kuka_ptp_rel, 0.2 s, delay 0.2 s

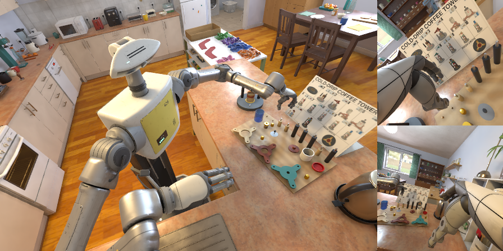R joints 11 71 10 138 -88 45 -157, 410 -167 417, 18 61 -77, 74 43 52, 104, tips 9 -10 133, 25 112 135, 7 113 135, -11 113 131. L joints 16 68 -19 109 35 -81 71, 593 560 177, 0 1 -100, -76 -65 0, 54, tips 13 -16 134, 26 -86 135, 6 -86 135, -11 -44 71. Torso joints 882. Base. Camera 529 -396 927, -40 58 -71, 88 45 -13

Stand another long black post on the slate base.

R: PTP_REL {A1 -0.04, A2 0.00, A3 0.05, A4 0.03, A5 0.01, A6 0.00, A7 0.01}
L: PTP_REL {A1 6.76, A2 -4.54, A3 -4.06, A4 -6.04, A5 -0.69, A6 0.20, A7 -2.99}
L: GRIP(54.4)
